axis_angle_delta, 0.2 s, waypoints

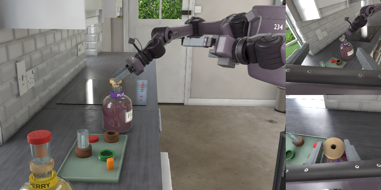R 590 -364 1143, 80 -13 -58, -16 -99 0, 48. L 472 92 1323, 34 -94 -7, -89 -29 -34, 110. Camera 942 850 1441, -35 -89 -28, -93 36 1

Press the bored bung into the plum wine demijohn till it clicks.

right position: -1.0 -2.2 0.0; rotation: 0.11 0.18 0.98 1.0; gripper: 3.5
left position: 0.0 0.0 0.0
